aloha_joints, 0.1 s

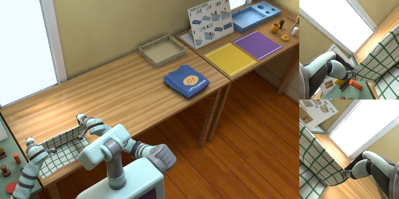R joints 50 15 -22 119 39 -122 78, 558 -83 155, 34 0 -94, 94 1 35, 0, tips 11 31 105, 15 42 105, 4 41 106. L joints 46 37 -20 124 52 -113 81, 560 178 155, 34 1 -94, -94 0 -34, 0, tips 12 -32 105, 17 -43 106, 2 -39 106. Torso joints 189. Base. Camera -451 310 1491, 52 -44 -73, -59 -80 6
[0.811, 0.654, -0.347, 2.165, 0.912, -1.978, 1.411, 0.00, 0.012, -0.032, 0.105, 0.017, -0.043, 0.106, 0.002, -0.039, 0.106, 0.868, 0.255, -0.390, 2.070, 0.680, -2.138, 1.357, 0.00, 0.011, 0.031, 0.105, 0.015, 0.042, 0.105, 0.004, 0.041, 0.106, 0.189, 0.000, 0.000, 0.000]

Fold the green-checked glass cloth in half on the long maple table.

[0.891, 0.639, -0.328, 2.078, 0.988, -2.019, 1.400, 0.00, 0.014, -0.049, 0.099, 0.016, -0.031, 0.101, 0.004, -0.034, 0.103, 0.939, 0.230, -0.331, 1.990, 0.740, -2.173, 1.335, 0.01, 0.014, 0.050, 0.098, 0.016, 0.030, 0.100, 0.004, 0.035, 0.103, 0.189, 0.000, 0.000, 0.000]
